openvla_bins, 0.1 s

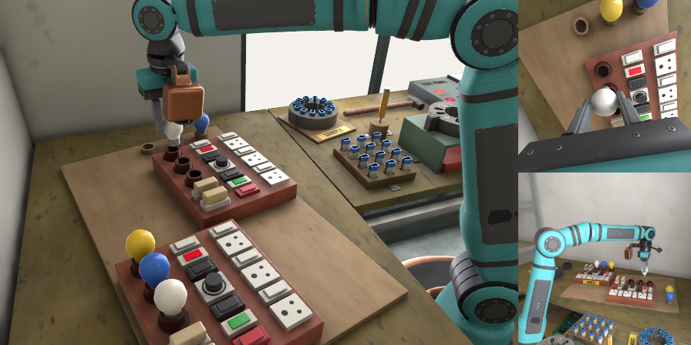R -184 -103 879, -3 83 56, 88 -25 41, 44. Base. Camera 568, 3 -83 -56

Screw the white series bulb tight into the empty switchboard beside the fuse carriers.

137 133 119 129 104 112 97 128 128 128
